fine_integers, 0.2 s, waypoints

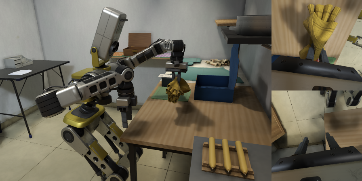R 323 -280 882, 0 0 -100, -17 99 0, 59. L 444 109 937, 0 0 -100, -100 1 0, 16. Base. Camera 681 -992 1307, -38 86 -34, 92 39 -4
32313,-28011,88212,-2701,31255,-24,5947,44412,10942,93665,-22137,22253,23,1576,0,0,0

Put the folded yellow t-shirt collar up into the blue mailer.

32282,-28104,88210,-2701,31254,-20,5947,44384,10851,93665,-22148,22243,47,850,-476,-1,-721
